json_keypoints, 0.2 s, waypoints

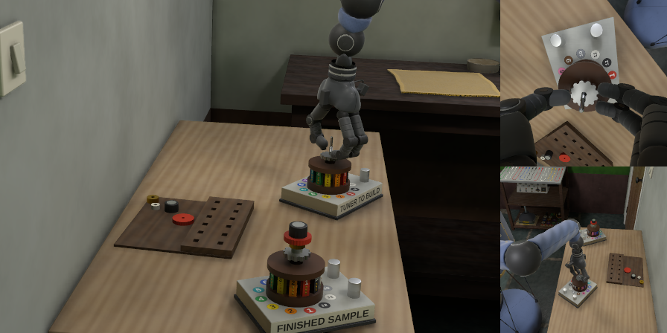R 645 -195 122, 6 -6 -100, -61 79 -8, 37, tips 0 -30 158, 15 29 160, -15 29 160. Base. Camera 789 1602 718, 2 -94 -33, -100 -3 4
{"arm": {"points": [638.4, -188.3, 241.9, 662.3, -217.5, 124.5, 627.7, -172.3, 120.1], "thumb": [0.0, -30.3, 158.3], "index": [15.2, 29.3, 160.0], "middle": [-15.2, 29.3, 160.0]}, "base": [0.0, 0.0, 0.000]}

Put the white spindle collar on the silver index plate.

{"arm": {"points": [638.5, -188.3, 267.7, 659.8, -214.3, 150.0, 630.1, -175.6, 146.2], "thumb": [0.0, -26.2, 158.3], "index": [15.2, 24.4, 160.0], "middle": [-15.2, 24.3, 160.0]}, "base": [0.0, -0.1, 0.000]}
